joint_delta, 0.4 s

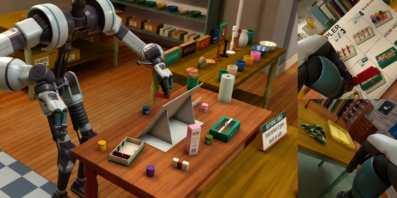R joints -12 77 32 121 34 -62 54, 614 -608 254, 27 -21 -94, 88 -35 33, 30, tips 21 23 153, 22 93 155, 8 54 93. L joints 38 48 -29 136 24 -71 33, 603 166 159, 31 -2 -95, -89 34 -30, 0, tips 20 -51 152, 25 -67 154, 9 -55 79. Torso joints 509. Base. Camera 1599 -1420 1039, -52 73 -44, 80 60 6

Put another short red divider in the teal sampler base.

R500498502501501501498501t500499500i500500500m500500500 L588409419453524504423500t503488496i502512496m500500500 B500500500
